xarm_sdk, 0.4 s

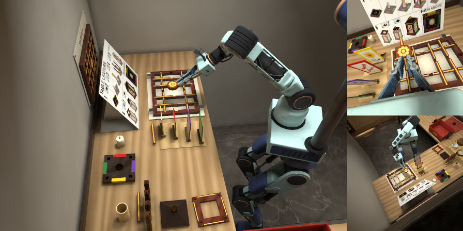R 547 -129 160, 71 28 -65, 35 -93 -2, 11. Base. Camera 299 983 1173, 17 -65 -74, -97 -25 0
arm.set_servo_cartesian([546.8, -128.7, 160.2, -178.4, -49.4, 19.6])
arm.set_gripper_position(67)
base.move(0.0, 0.0, 0.0)

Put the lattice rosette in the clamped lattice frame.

arm.set_servo_cartesian([561.3, -204.3, 95.1, -179.1, -50.2, 19.1])
arm.set_gripper_position(0)
base.move(0.0, -0.2, 0.0)
